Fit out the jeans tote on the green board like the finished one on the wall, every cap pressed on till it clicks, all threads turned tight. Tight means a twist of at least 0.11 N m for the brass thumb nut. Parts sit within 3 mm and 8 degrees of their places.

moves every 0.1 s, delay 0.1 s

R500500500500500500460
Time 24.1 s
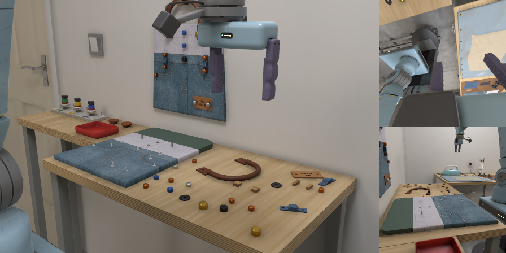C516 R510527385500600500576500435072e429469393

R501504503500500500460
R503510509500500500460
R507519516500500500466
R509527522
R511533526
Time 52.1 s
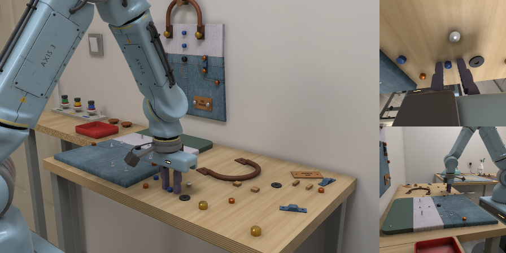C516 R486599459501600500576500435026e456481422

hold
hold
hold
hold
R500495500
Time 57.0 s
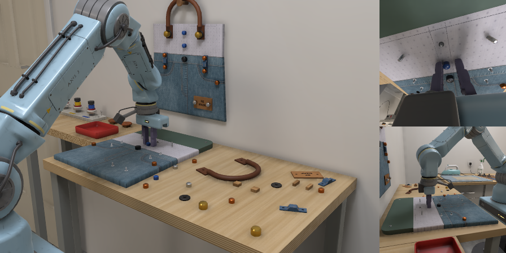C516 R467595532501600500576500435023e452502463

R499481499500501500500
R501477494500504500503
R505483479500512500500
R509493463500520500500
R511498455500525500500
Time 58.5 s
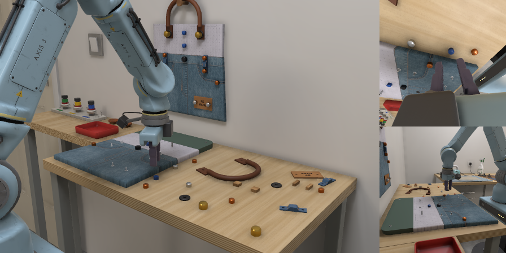C516 R479590479500600501484501401026e445480434

R500516499
R500512500500500500500
R499509500
hold
R500501500
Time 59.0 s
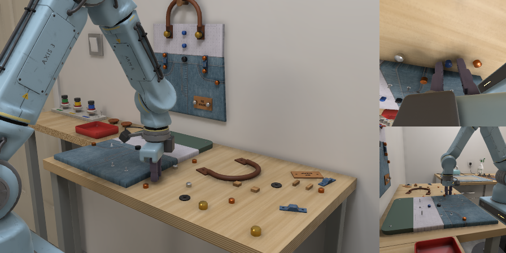C516 R479599477500600500481500402026e448483438

hold
hold
hold
R500500500500500500475
hold
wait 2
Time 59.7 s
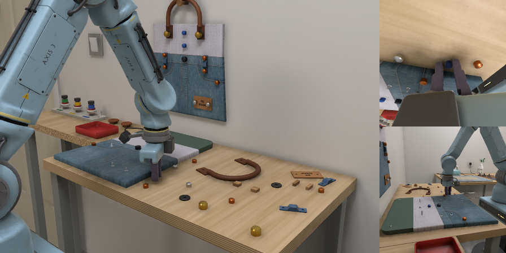C516 R479599477500600500481500402013e448483438

hold
hold
R500495500
R500487500e496494491
R499478505500497500500e493492489
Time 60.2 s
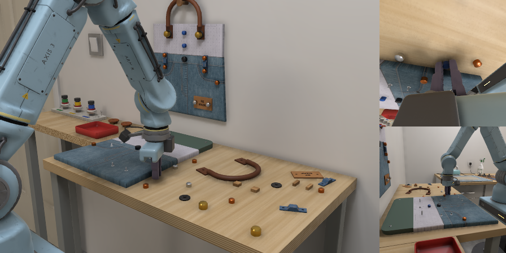C516 R479597477500600500481500402013e448483437

R499472515500493500500
R498476529500487500500
R496487542500480500500
R495498549500476500500
R496500551500475500500
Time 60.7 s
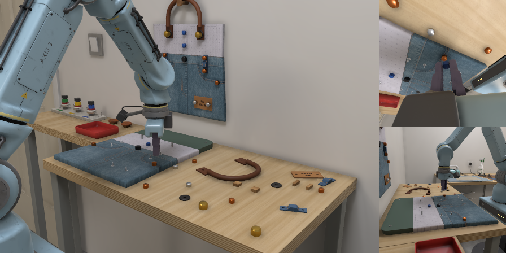C516 R478587492500600500505500400013e446481437

R496500552500474500500
R495501552501474500500
R495501551501475500500
R495500551501475500500
R496501549500477499500
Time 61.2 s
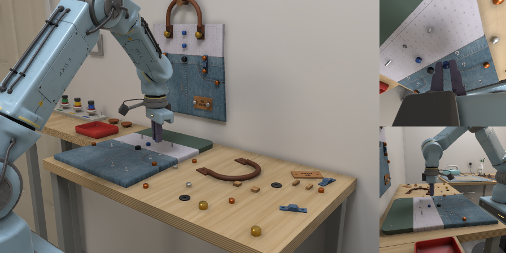C516 R475587520500600500552500414013e451493453

R496501545500478499500
R497505536501483500500
R498510521501490500500
R499510509500495500500
R500505503
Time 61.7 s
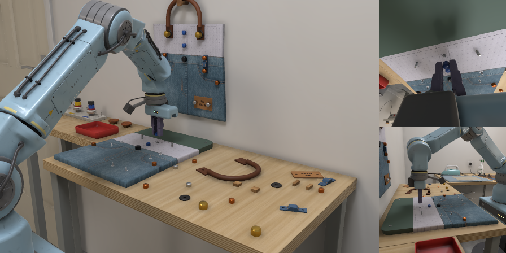C516 R474590539500600500575500434013e453505466

hold
hold
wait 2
R500504500
R500508500
R500508500
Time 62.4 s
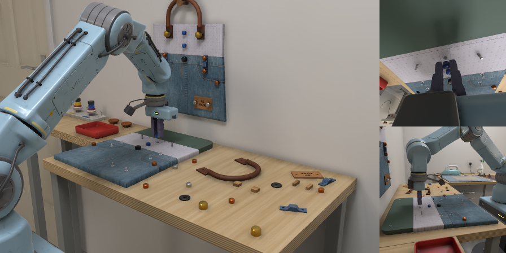C516 R474591539500600500576500435013e453507467

R500506500
R500506500
R500507500
R500507500
R500509500
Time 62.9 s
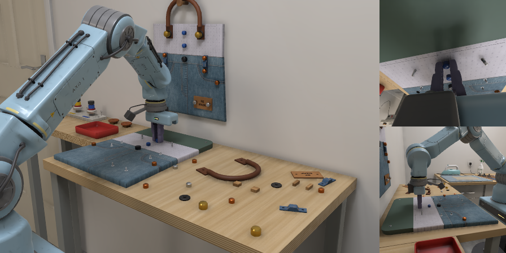C516 R474595539500600500576500435013e454508468

R500513500
R500517500
hold
hold
R501510500e506504499
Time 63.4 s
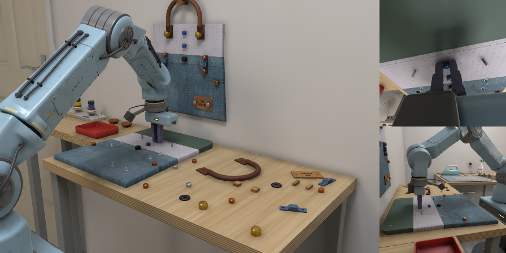C516 R474595539501600500576499435013e454508469

R501503500500500501510
R501502500
hold
hold
hold
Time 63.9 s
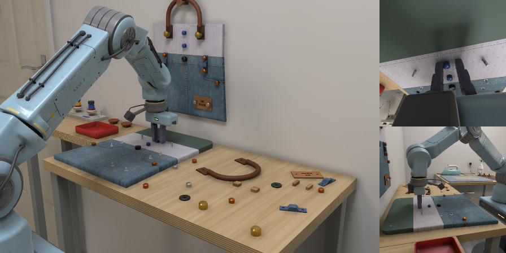C516 R474595539500600500576500435023e455508468

hold
R500496500
R499489500500500500505
R501479499500501500500
R505475494500502500500
R516483480500506500500
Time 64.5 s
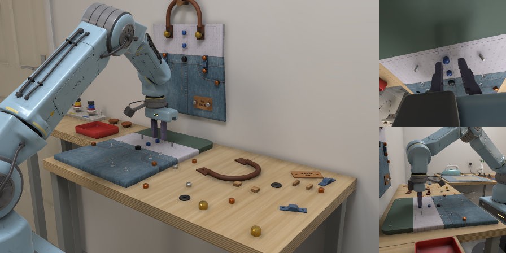C516 R474590539500600500575500434028e454506467

R527493466500510500500
R533499459500512500500
R532501458500513500500
R532500458500513500500
R533500459499513500500
